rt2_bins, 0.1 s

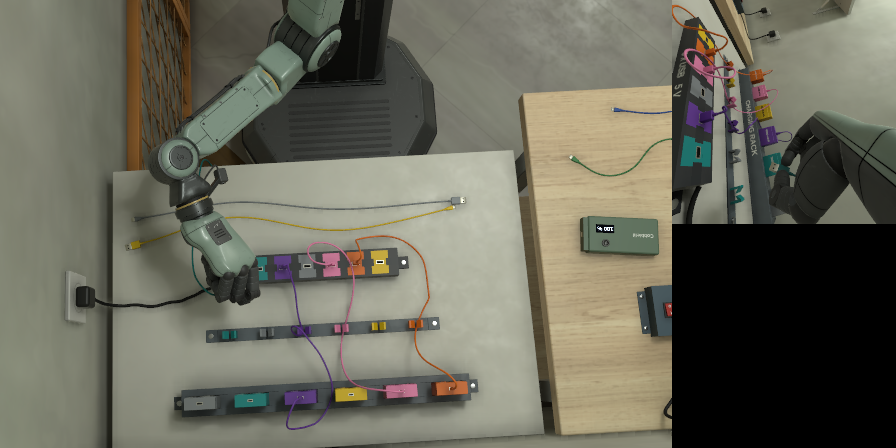R 619 -229 966, 71 -14 -69, 54 73 41, 2, tips 24 40 129, 24 68 131, 8 54 77, -13 51 67. Base. Camera 757 -54 2269, -20 1 -98, 5 100 0

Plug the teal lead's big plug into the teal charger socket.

0 128 128 128 128 128 128 255 128 128 128 128 128 128 128 128 128 128 128 128 113 128 128
